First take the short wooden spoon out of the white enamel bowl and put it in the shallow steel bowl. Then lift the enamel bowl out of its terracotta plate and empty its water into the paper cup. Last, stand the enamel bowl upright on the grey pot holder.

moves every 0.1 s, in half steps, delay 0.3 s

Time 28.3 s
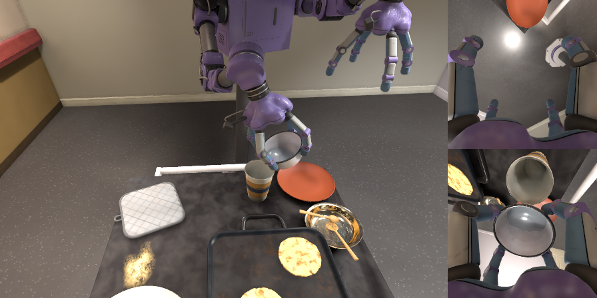C538 R544618400542589485555488583110t500436678i564500679m500566679r438500678 L608574439500600500400500501196t500610679i610500679m500390679r390500679

hold
Ri481499497m500479496r517500497
R500500500
hold
hold
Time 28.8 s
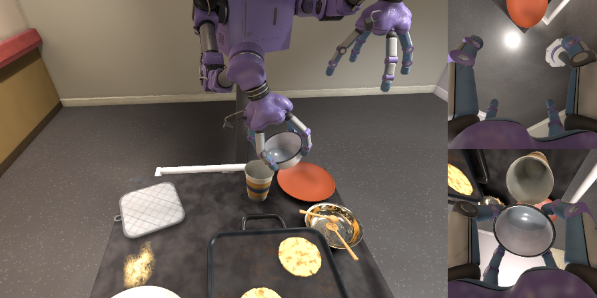C538 R544618400542589485555488583110t500436678i564500679m500566679r438500678 L608574439500600500400500501196t500610679i610500679m500390679r390500679

hold
hold
hold
hold
hold
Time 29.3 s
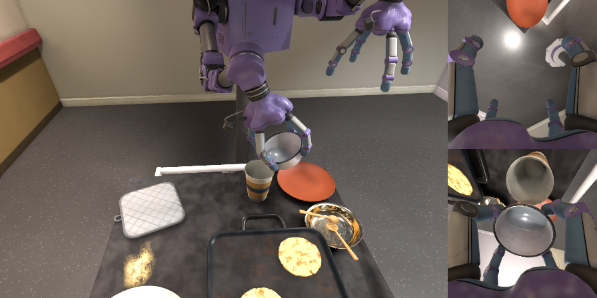C538 R544619400542589485555488583110t500436678i564500679m500566679r438500678 L608574439500600500400500501196t500610679i610500679m500390679r390500679

hold
hold
R489498497503500489500
R478498497503500478500
R468500493505500471500
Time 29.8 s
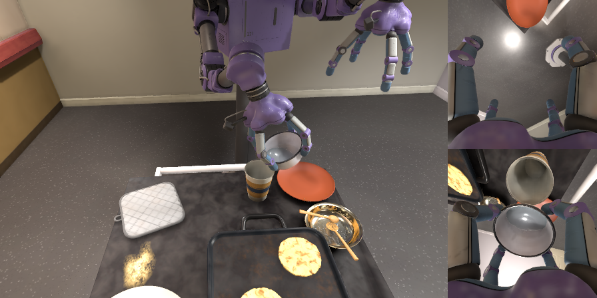C538 R544618400542589485555488583110t500436678i564500679m500566679r438500678 L608574439500600500400500501196t500610679i610500679m500390679r390500679

R471500495505500471500
R478500497506500473500
R487500498505500475500
R491500499503500478500
R494500500504500480500
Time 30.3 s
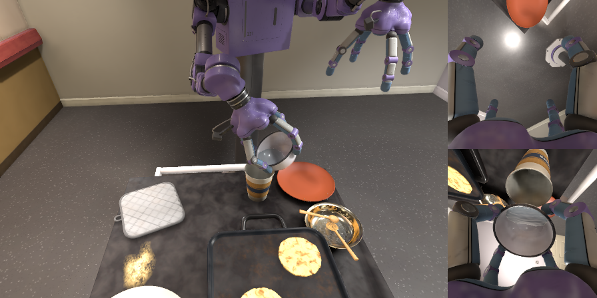C538 R539618399561578489551472582110t500436678i564500679m501566679r438500678 L608574439500600500400500501196t500610679i610500679m500390679r390500679

R496500499504500480500
R497500499503500478500
R498500501503500478500
R498498501502500480500
R500498500502500480500
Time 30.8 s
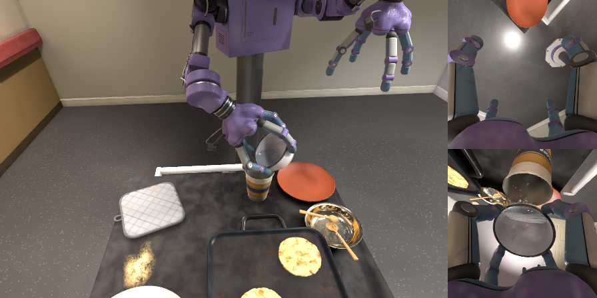C538 R538618398574567491545461581110t500436678i564500679m501566679r438500678 L608574439500600500400500501196t500610679i610500679m500390679r390500679

R500500500504500480500
R498502501504500480500
R498500501504500480500
R498500501504500480500
R497498499504500480500
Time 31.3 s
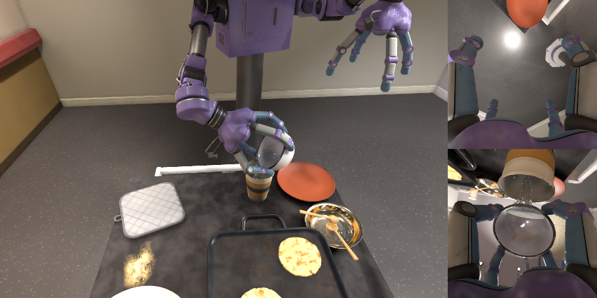C538 R538617398585552493536451579110t500436678i564500679m501566679r438500678 L608574439500600500400500501196t500610679i610500679m500390679r390500679

R496498499503500478500
R494498500503500476500
R489500499505500471500
R484498497506500465500
R480498496507500462500
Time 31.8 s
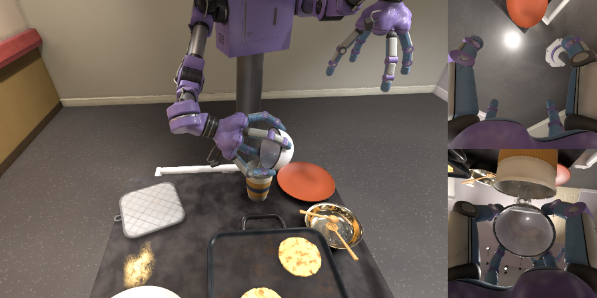C538 R538616398594535495526442577110t500436678i564500679m501566679r438500678 L608574439500600500400500501196t500610679i610500679m500390679r390500679

R478500497507500462500
R480502498507500464500
R484502497506500467500
R491500499504500480500
hold
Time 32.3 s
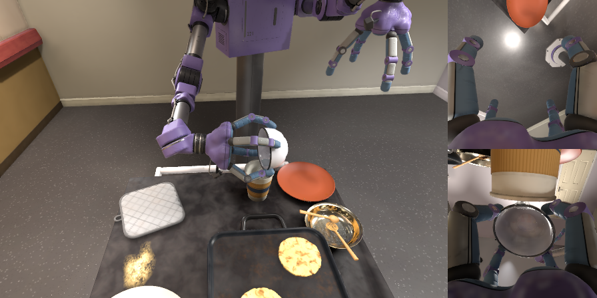C538 R533615397600504496506433574110t500436678i564500679m501566679r438500678 L608574439500600500400500501196t500610679i610500679m500390679r390500679

R498500501500500500500
hold
hold
hold
hold
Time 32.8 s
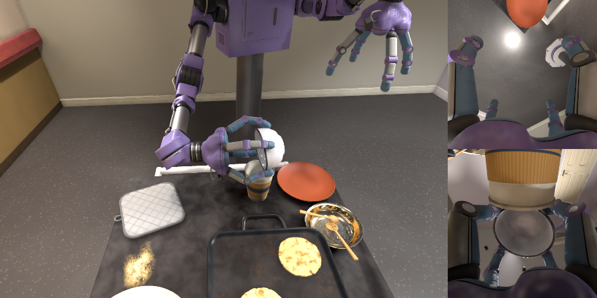C538 R531614397600492496498431572110t500436678i564500679m501566679r438500678 L608574439500600500400500501196t500610679i610500679m500390679r390500679

hold
hold
hold
hold
hold
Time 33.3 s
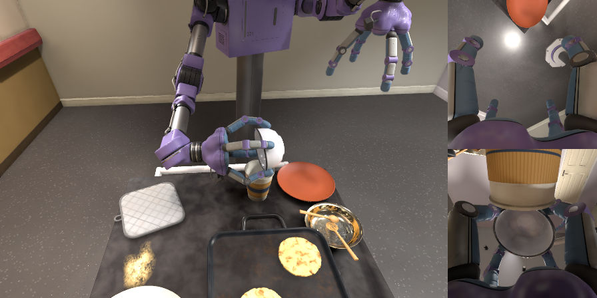C538 R531614397600492496498431572110t500436678i564500679m501566679r438500678 L608574439500600500400500501196t500610679i610500679m500390679r390500679

hold
hold
hold
hold
hold
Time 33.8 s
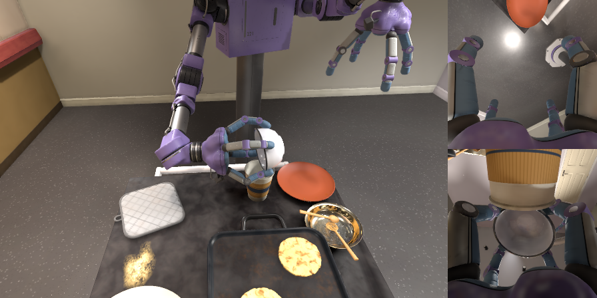C538 R531614397600492496498431572110t500436678i564500679m501566679r438500678 L608574439500600500400500501196t500610679i610500679m500390679r390500679

hold
hold
hold
hold
hold
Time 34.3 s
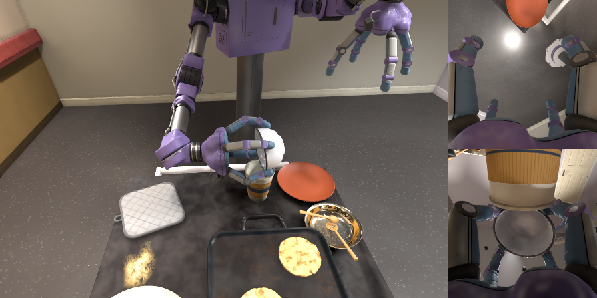C538 R531614397600492496498431572110t500436678i564500679m501566679r438500678 L608574439500600500400500501196t500610679i610500679m500390679r390500679

hold
hold
hold
hold
hold
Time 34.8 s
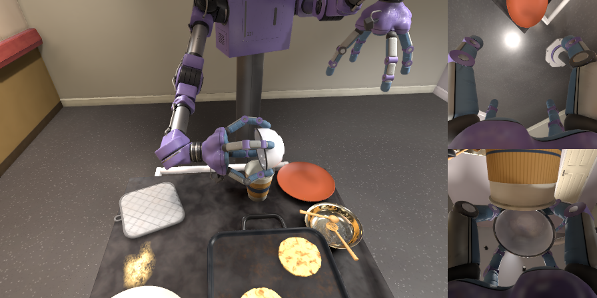C538 R531614397600492496498431572110t500436678i564500679m501566679r438500678 L608574439500600500400500501196t500610679i610500679m500390679r390500679

R491478497499500509500
R475456493498500520500
R446460490495502529500
R426482486494502535500
R419500484495500537500
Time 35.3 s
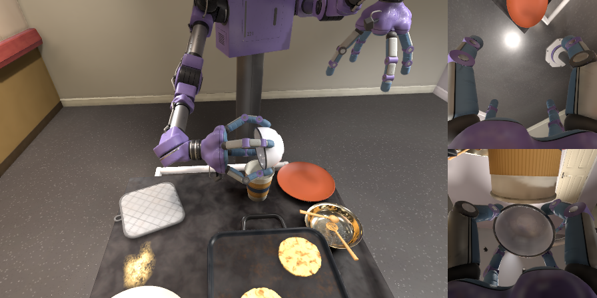C538 R529610396600499496502431573110t500436678i564500679m501566679r438500678 L608574439500600500400500501196t500610679i610500679m500390679r390500679

R426508484495500537500
R431516486495502537500
R431520488495502537500
R434520490495502537500
R438520490495500537500
